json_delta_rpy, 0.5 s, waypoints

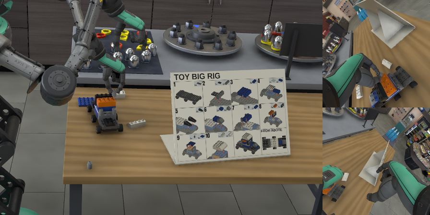R 501 -41 344, 1 0 -100, 98 18 1, 49, tips 15 3 124, 15 90 125, 6 43 74, -10 40 66, -21 39 60. L 463 74 136, 1 0 -100, -100 -2 -1, 3, tips 15 -35 125, 16 -60 125, 6 -44 64, -10 -43 56, -22 -41 52. Base. Camera 350 -1650 969, 15 88 -46, 99 -12 8

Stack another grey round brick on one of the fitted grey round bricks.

{"right": {"position": {"x": -0.1, "y": -0.2, "z": -1.1}, "rotation": {"roll": 0.3, "pitch": 0.3, "yaw": 0.0}, "thumb": {"thumb_x": 0.1, "thumb_y": -0.4, "thumb_z": -0.5}, "index": {"index_x": 0.0, "index_y": -0.2, "index_z": 0.0}, "middle": {"middle_x": 0.0, "middle_y": 0.3, "middle_z": -0.3}, "ring": {"ring_x": -0.1, "ring_y": -0.1, "ring_z": -0.9}, "little": {"little_x": 0.3, "little_y": -0.1, "little_z": 0.1}}, "left": {"position": {"x": -53.5, "y": -25.7, "z": -2.0}, "rotation": {"roll": 0.1, "pitch": 0.7, "yaw": 0.2}, "grip": 0.01, "thumb": {"thumb_x": 0.3, "thumb_y": -8.6, "thumb_z": -3.1}, "index": {"index_x": 1.2, "index_y": 8.6, "index_z": -2.7}, "middle": {"middle_x": -0.1, "middle_y": 0.1, "middle_z": 0.5}, "ring": {"ring_x": -0.1, "ring_y": 0.5, "ring_z": 0.2}, "little": {"little_x": 0.3, "little_y": 0.0, "little_z": 0.0}}, "base": {"forward": -0.2, "left": 0.4, "turn_left": 0.0}}
